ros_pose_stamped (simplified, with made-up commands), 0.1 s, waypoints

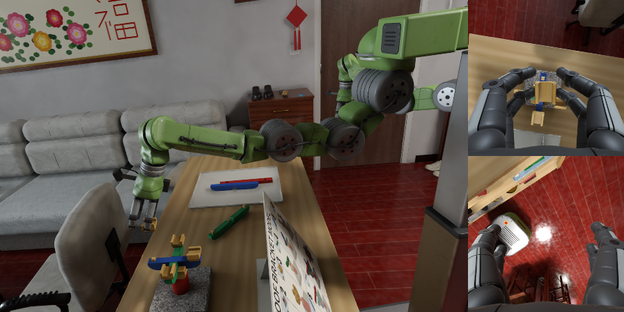R 635 41 249, 1 4 -100, 82 -58 -2, 126, tips 18 -74 147, 18 74 147, -18 74 147, -18 -74 147. L 9 881 268, -1 38 -92, 100 -2 -2, 29, tips 18 22 147, 18 -22 146, -18 -23 147, -18 23 147. Base. Camera -649 646 705, 91 -4 -40, -10 -99 -12
right_pose: {position: {x: 0.6350, y: 0.0405, z: 0.2494}, orientation: {x: -0.888, y: -0.459, z: -0.013, w: 0.016}}
right_gripper: {position: 0.1261}
right_thumb: {thumb_x: 0.0184, thumb_y: -0.0739, thumb_z: 0.1467}
right_index: {index_x: 0.0184, index_y: 0.0737, index_z: 0.1467}
right_middle: {middle_x: -0.0184, middle_y: 0.0737, middle_z: 0.1467}
right_ring: {ring_x: -0.0184, ring_y: -0.0737, ring_z: 0.1467}
left_pose: {position: {x: 0.0087, y: 0.8807, z: 0.2680}, orientation: {x: -0.700, y: -0.687, z: -0.133, w: 0.142}}
left_gripper: {position: 0.0285}
left_thumb: {thumb_x: 0.0184, thumb_y: 0.0221, thumb_z: 0.1468}
left_index: {index_x: 0.0184, index_y: -0.0224, index_z: 0.1464}
left_middle: {middle_x: -0.0184, middle_y: -0.0228, middle_z: 0.1469}
left_ring: {ring_x: -0.0184, ring_y: 0.0227, ring_z: 0.1466}
base: {forward: 0.0000, left: 0.0000, turn_left: 0.000}

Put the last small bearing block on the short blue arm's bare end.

right_pose: {position: {x: 0.6358, y: 0.0398, z: 0.2488}, orientation: {x: -0.888, y: -0.459, z: -0.014, w: 0.016}}
right_thumb: {thumb_x: 0.0184, thumb_y: -0.0738, thumb_z: 0.1467}
right_index: {index_x: 0.0184, index_y: 0.0736, index_z: 0.1467}
right_ring: {ring_x: -0.0184, ring_y: -0.0736, ring_z: 0.1467}
left_pose: {position: {x: 0.0036, y: 0.8937, z: 0.1888}, orientation: {x: -0.740, y: -0.650, z: -0.126, w: 0.118}}
left_gripper: {position: 0.0286}
left_thumb: {thumb_x: 0.0184, thumb_y: 0.0223, thumb_z: 0.1469}
left_index: {index_x: 0.0184, index_y: -0.0227, index_z: 0.1465}
left_middle: {middle_x: -0.0184, middle_y: -0.0129, middle_z: 0.1445}
left_ring: {ring_x: -0.0184, ring_y: 0.0117, ring_z: 0.1436}
base: {forward: 0.0003, left: -0.0001, turn_left: 0.000}
